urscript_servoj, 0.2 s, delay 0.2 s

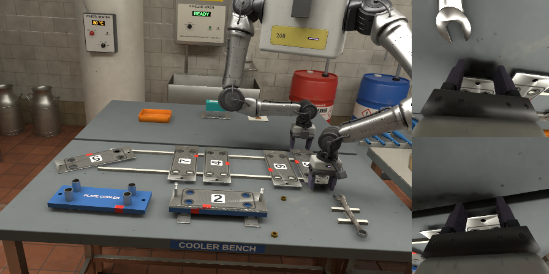R joints 21 2 -119 102 18 -90 95, 0 62 22, -1 -1 -100, -44 90 0, 59. L joints 54 42 -118 109 39 -57 -63, 295 206 23, 1 0 -100, 44 -90 0, 59. Torso joints 572. Base. Camera 1377 286 606, -82 -41 -39, -47 88 5
servoj([0.3642, 0.0390, -2.0774, 1.7878, 0.3128, -1.5709, 1.6508]) # right
rq_move(94) # right
servoj([0.9508, 0.7299, -2.0656, 1.8953, 0.6788, -0.9895, -1.1078]) # left
rq_move(94) # left
set_torso([0.572])
set_base([0.000, 0.000, 0.0000])

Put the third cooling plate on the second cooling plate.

servoj([0.4124, 0.0327, -2.0256, 1.9850, 0.3649, -1.7533, 1.6585]) # right
rq_move(95) # right
servoj([1.0414, 0.8056, -2.0398, 2.0980, 0.7393, -1.1099, -1.0724]) # left
rq_move(95) # left
set_torso([0.573])
